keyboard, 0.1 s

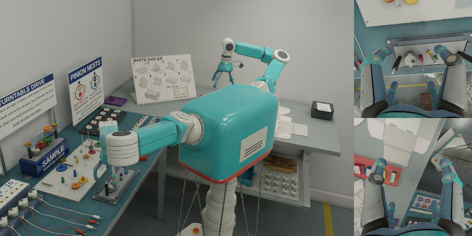R 292 682 1755, -2 100 0, -71 -1 -70, 126, tips 0 -73 123, 72 0 123, 0 72 123, -72 0 123. L -231 849 1097, 0 100 0, -37 0 93, 109, tips 0 61 123, 58 0 123, 0 -61 123, -61 0 123. Base. Camera 925, 2 46 89, 100 -5 0

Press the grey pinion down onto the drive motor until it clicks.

L> f1 x7 thumb 0 -1 0 index -2 0 0 middle 0 2 0 ring 2 0 0
